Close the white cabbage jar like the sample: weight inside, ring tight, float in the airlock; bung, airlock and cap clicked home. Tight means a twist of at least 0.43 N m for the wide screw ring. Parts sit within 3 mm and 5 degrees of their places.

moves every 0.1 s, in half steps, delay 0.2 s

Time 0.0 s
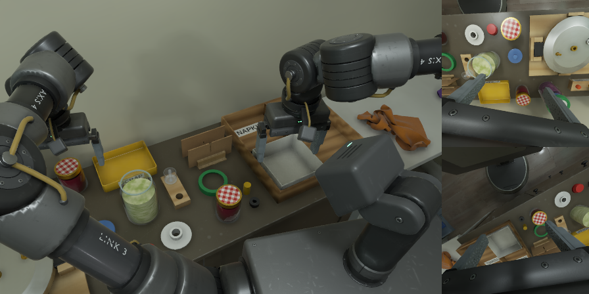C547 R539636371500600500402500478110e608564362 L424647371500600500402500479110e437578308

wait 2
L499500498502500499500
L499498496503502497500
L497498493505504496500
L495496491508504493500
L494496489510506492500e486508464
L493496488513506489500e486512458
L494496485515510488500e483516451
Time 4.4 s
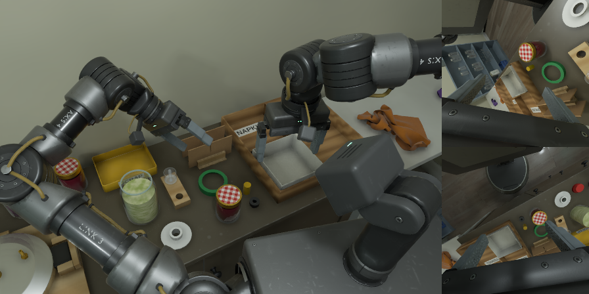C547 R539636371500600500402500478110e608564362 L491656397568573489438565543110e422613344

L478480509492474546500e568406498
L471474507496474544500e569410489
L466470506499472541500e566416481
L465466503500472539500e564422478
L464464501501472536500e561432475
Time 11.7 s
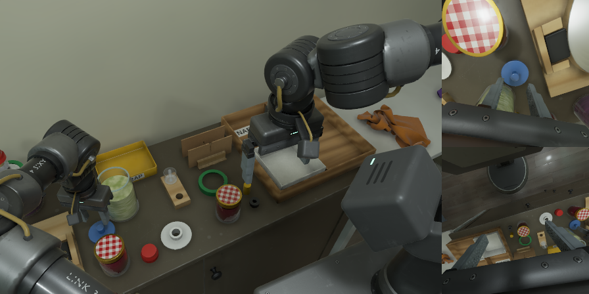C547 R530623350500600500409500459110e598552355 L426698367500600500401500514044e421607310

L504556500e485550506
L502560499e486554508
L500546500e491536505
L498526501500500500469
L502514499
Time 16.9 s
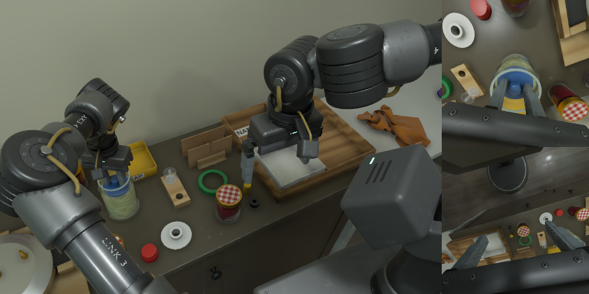C547 R529623351500600500409500459110e598552355 L436686388500600500401500514032e436600327

hold
R496512506501508504500 L500478500
R492528512503516507500 L504456499
R487548518505526513500 L522438490500504500500e515456484
R485558523505532518500 L545438477500506500500
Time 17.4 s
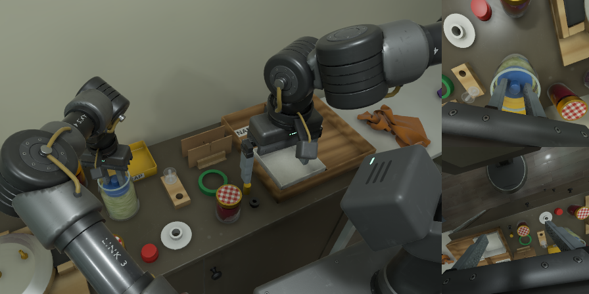C547 R529625351498600501407499463110e598553357 L436682388500600500401500514032e436598327

R484564525503538520500 L571452462500510500500
R482566526503540520500 L590474449500510500526
R480568525503538520500 L597508446498510501500
R478570526502538521500 L596536444498510501500e490504491
R478568527500538522500 L588562451499510498500e491518505
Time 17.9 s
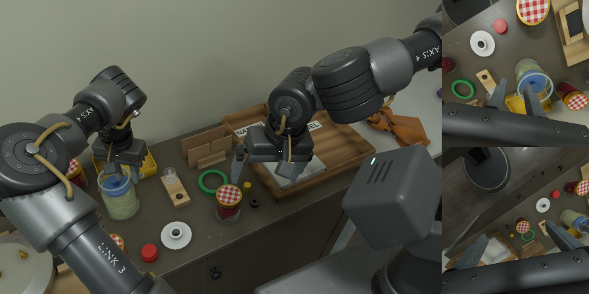C547 R525640357485599507401485492110e597560371 L452673379500600501402500520047e437590320

R481568529498538524500 L580580457499510498500
R481566529498536524500 L575590461499510498500
R482564526498534522500 L569592463499510498500
R483554522496530519500 L557576470499508498500
R489542515497522514500 L540556476499506498500
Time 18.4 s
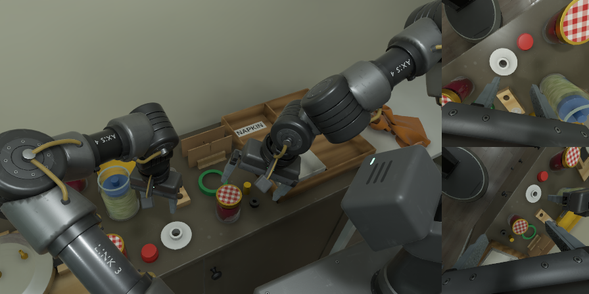C547 R520656364470594513408468521110e593568381 L471691369500600500404499528058e435598325

R492522507499512509500 L523530487
R499508503
L504500499
hold
R500500500500500500500
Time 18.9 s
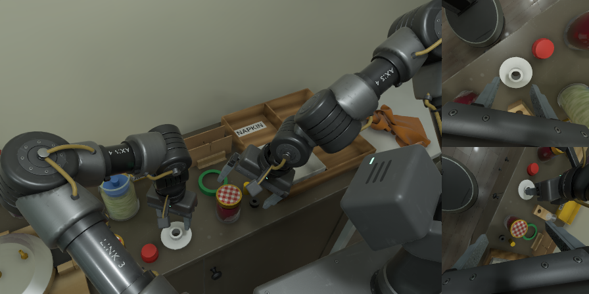C547 R518662366465592515413462531110e591572384 L477698366500600500405500531058e436602329

R499502498499504503500 L500508500
R499508496498510507500e497498497 L500522500
R498516494497518514500 L499542498
R495522493494528519500 L499560498e499536520
R497524493493530520500 L499562498
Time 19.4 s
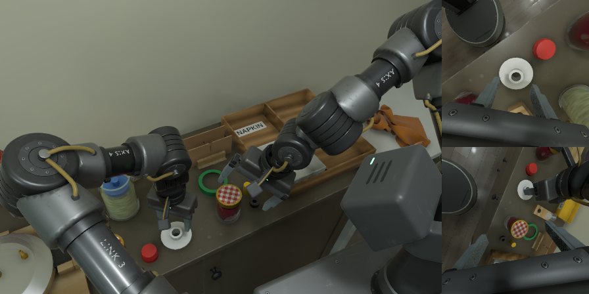C547 R518663365462591516417459537110e590572384 L477702366500600500405500531058e435605330

R498520494494526517500 L500546500
R499514496496516512500 L500526500
R499506496498508507500 L500510500
hold
hold
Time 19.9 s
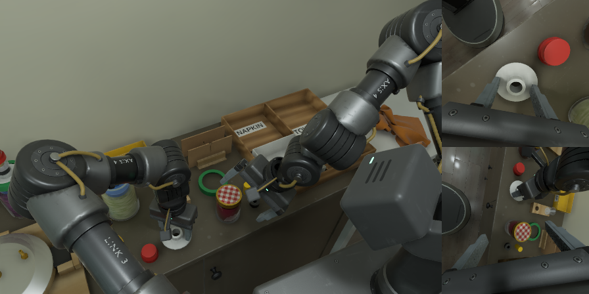C547 R517667364454587520430451552110e587574384 L477712366500600500405500531058e435611333

L500500500501500502465
hold
hold
L500500500
hold
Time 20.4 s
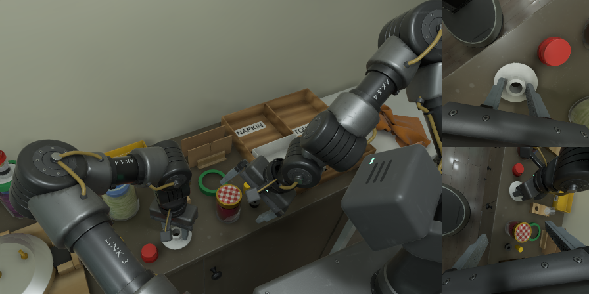C547 R517667364454587520430451552110e587574384 L477712366500600500405500531033e436611333

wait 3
R490504502498504505500 L500478500
R477508500497510510500 L500450500
R460516500493520515500 L493414505
R446522499491526521500 L482392509e501426457
R438524500488530524500 L464382518e500424451
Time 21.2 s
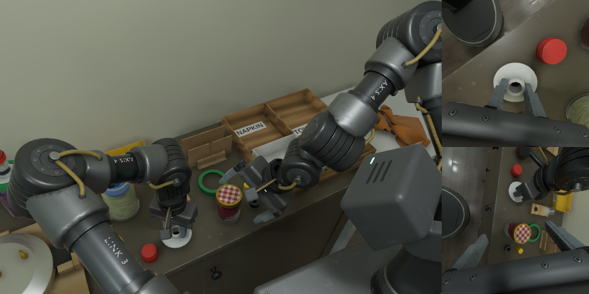C547 R514668364451585520434449556110e584575384 L476706366500600500405500531033e435606331

R436524501488528526500 L451388527e500432451
R437524503488528526500 L436400535e501448459
R437526503487528527500 L426410543e508456469
R437524503485528527500 L413424548500500500500e511468483
R436524501485526527500 L405438553e514478497
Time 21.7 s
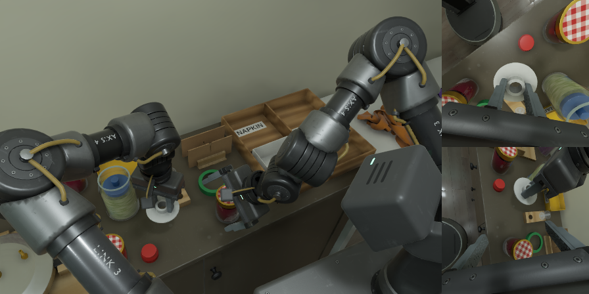C547 R500674364441577525460445573110e571584383 L466681372500600500405500531033e436591320

R436524501485524527500 L398460558e518490513
R438524500485524527500 L396478559
R439524502484524530500 L410492549
R439522502484524530500 L431498539
R438522500482522531500 L461500521
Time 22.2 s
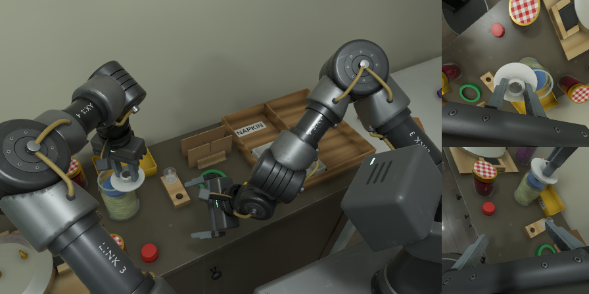C547 R485680364431566529489450586110e560595382 L443669384501600500405501531033e440589323

R440522499481520529500e472578517
R451518501485516523500e482580526
R466514500489512517500e489566521
R484506502e493538511
R494504500498502505500e497516503
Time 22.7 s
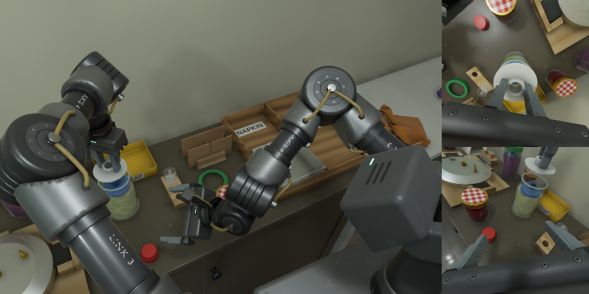C547 R471685365423555533513463592110e554611385 L436669388500600500405500531033e441590326

R500498500e501502502
hold
hold
hold
L501522502
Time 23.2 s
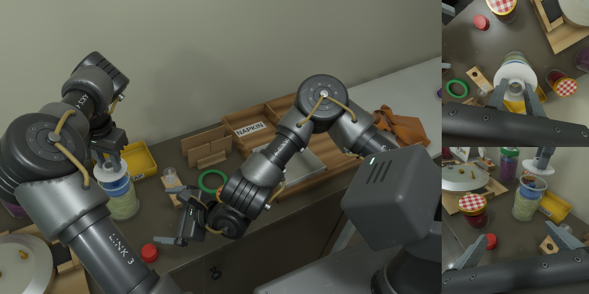C547 R470685365422553533516465592110e554613386 L436669388500600500405500531033e441590326

L501542502
L500546500
L500532500
L500520500
L502514499
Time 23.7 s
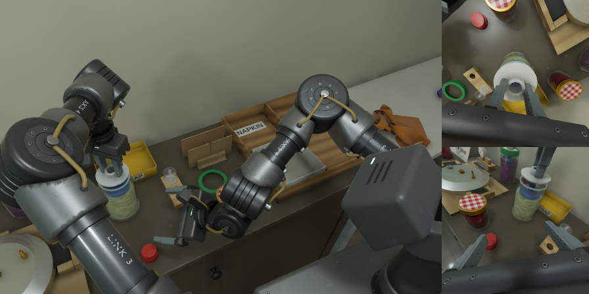C547 R470686365422553533515465592110e554613386 L436676388500600500405500531033e439594327

hold
hold
hold
L500502500500500500517
hold
hold
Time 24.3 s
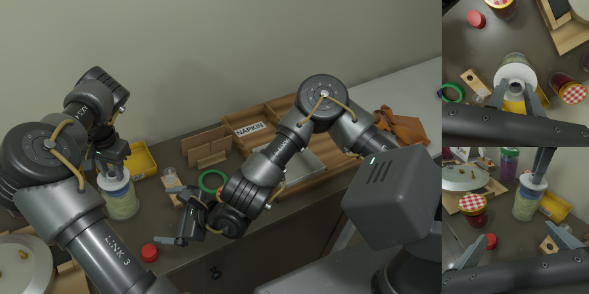C547 R470685365422553533515465592110e554613386 L436678388500600500405500531033e438595327

hold
hold
hold
L502498499
hold
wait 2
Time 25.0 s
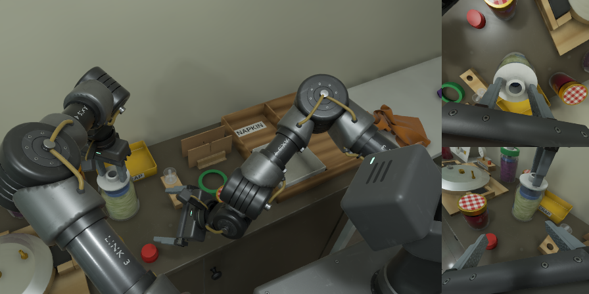C547 R470685365422553533515465592110e554613386 L436678388500600500405500531050e438595327

L502480499
L508462503
L537452514
R500500500 L569458523500500500540e543472522
R494502507495502504500 L596474534500500500540e551478532
R483506517493506509500 L609488538500500500540
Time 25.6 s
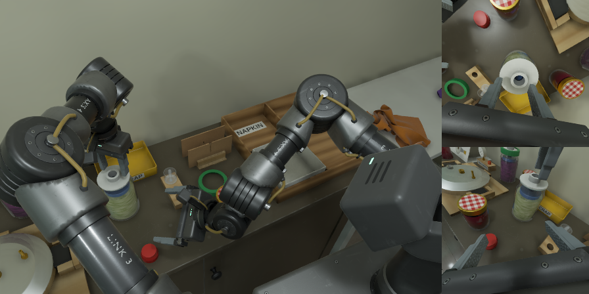C547 R469685364422553533515465592110e554613386 L442671390500600500405500531054e442591328

R470510533487510518500 L616502539500500500540
R457514540485514523500 L614510540500500500527
R452518548480516527500 L614520540
R450518549478516527500 L611528539
R452516548479514529500e514564527 L609536538e563522553
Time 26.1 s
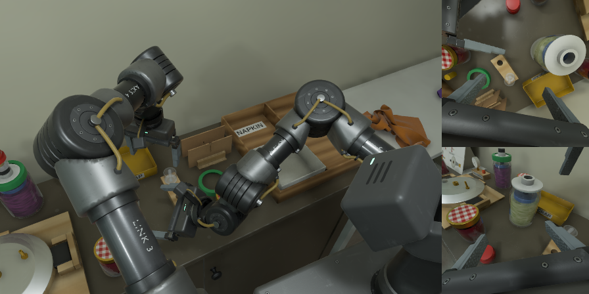C547 R462688371418546535527478594110e555622390 L468671400500600500405499530110e455591339

R453514546481512529500e512564521 L608544536e565526552
R463514538483510523500 L603552536e567534552
R472508528487506518500 L596564534e562544549
R484504515 L579580528
L558590518
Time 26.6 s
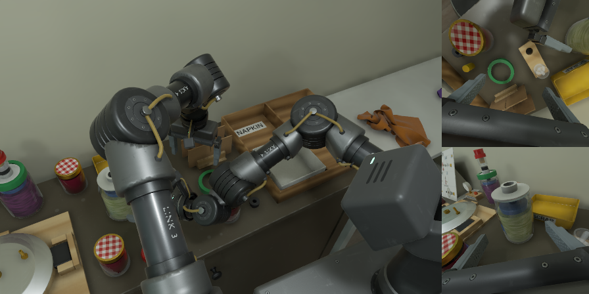C547 R452692381414535537539498592110e557634394 L493682409500600500405500530110e470598351

L536586510
L517568506
L505538502
L500514500
hold
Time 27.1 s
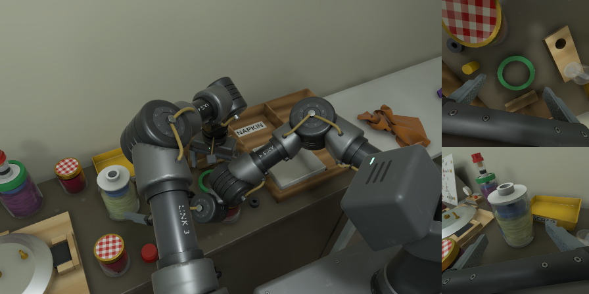C547 R451692382413534536539499592110e557634394 L501700412500600500405500530110e475610358

hold
hold
L500514500
L499530498
L499554496
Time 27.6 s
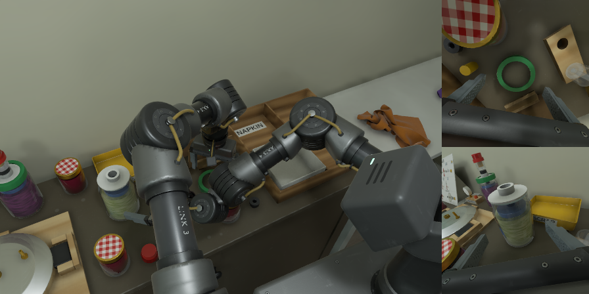C547 R451692382413534536539499592110e557634394 L501700411500600501405500531110e475611358

L499564496
L499558496
L499538498
L500516500500500500500
hold
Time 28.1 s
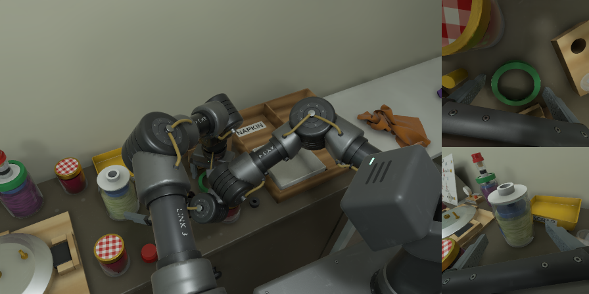C547 R451692382413534536539499592110e557634394 L500713411500600500405500531110e473619360

hold
L500500500500500500470
hold
L500502500
hold
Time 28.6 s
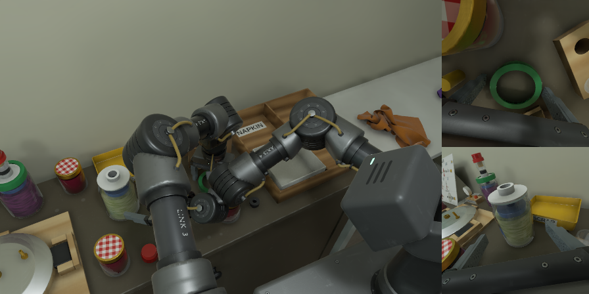C547 R451692382413534536539499592110e557634394 L501713411500600500405500531093e473620360

hold
hold
L500480500e503480497
L500454500500496500500e503462492
L498418501500492500500
L493396498500486500500
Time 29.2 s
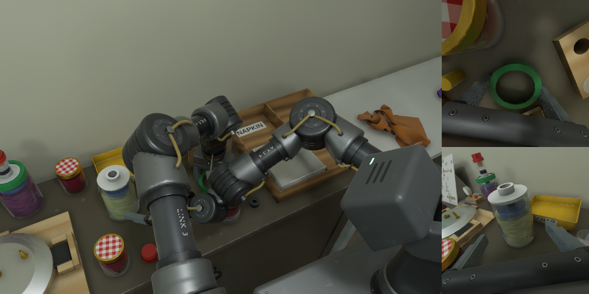C547 R451692382413534536539499592110e557634394 L500710411500600500405500530090e474617360

L478384504500484500500
L460388507500484500500
L440398512497484499500
L427408515498484501500
L417418519500484500500
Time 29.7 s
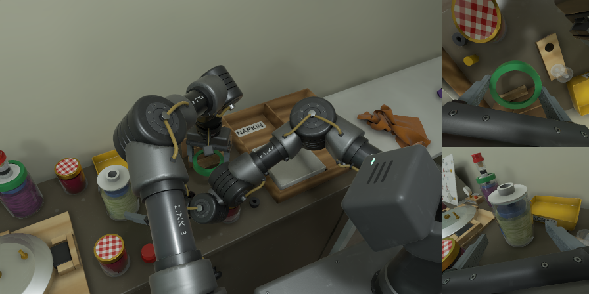C547 R451692382413534536539499592110e557634394 L494685412500600500402500518090e473602354

L413422518501486502500e515458484
L408424518500486500500e525460488
L407426514501484502500
L402432501501482502500
R498502501 L399446483501482502500
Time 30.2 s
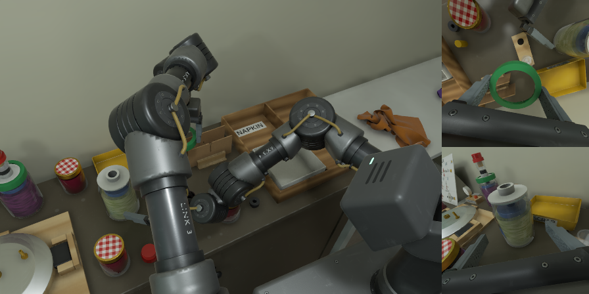C547 R451692382413534536539499592110e557634394 L473666416501600500400501506090e476594351

R481508507e499522498 L400468457500482500500
R461514515e490540495 L404490434500484500500
R435524527 L410508416500484500500
R422530532e472562470 L417518412498484501500
R433526527e473560469 L423530411498484501500
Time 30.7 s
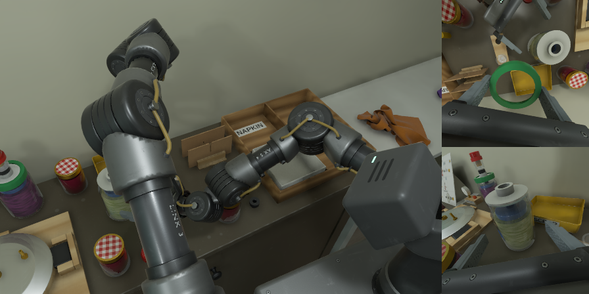C547 R445694384413534536539499592110e555639392 L451660405500600501400500492090e462589342

R460518519498502501472e483548479 L431538419500484500500
R483506511e494520489 L452544441500486500500
L474544465499490498500
R498498501 L491530486
L499514496500498500500
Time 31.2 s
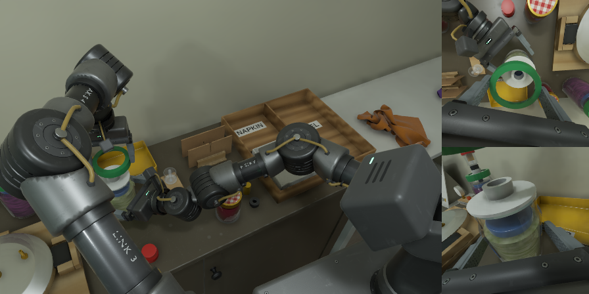C547 R435698388414534537539500592093e551648388 L436669389500600500402500480090e441591327

hold
hold
hold
hold
hold
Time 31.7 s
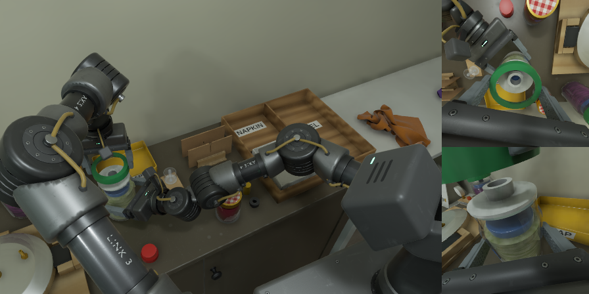C547 R435698388414534537539500592093e551649387 L436670388500600500402500479090e440592326

hold
L500520500
L500540500
L500548500
L500540500
L500530500
L500524500
